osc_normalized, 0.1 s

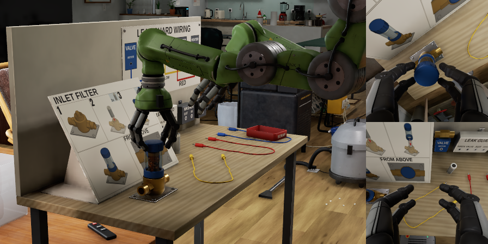R 596 -111 201, 56 2 -83, 5 -100 1, 51, tips 18 -34 146, 18 34 147, -18 34 147, -18 -33 147. L 599 155 139, 0 0 -100, -57 -82 0, 47, tips 18 32 146, 18 -31 146, -18 -31 146, -18 32 146. Base. Camera -163 1387 511, 47 -86 -21, -88 -48 0

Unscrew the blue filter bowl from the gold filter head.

[0.000, 0.000, 0.000, 0.000, 0.000, 0.000, 0.19, 0.000, 0.000, 0.000, 0.000, 0.000, 0.000, 0.000, 0.000, 0.000, 0.000, 0.000, 0.000, 0.000, 0.002, 0.001, 0.004, 0.001, -0.008, 0.26, 0.000, 0.000, 0.000, 0.000, 0.000, 0.000, 0.000, 0.000, 0.000, 0.000, 0.000, 0.000, 0.000, 0.000, 0.000]
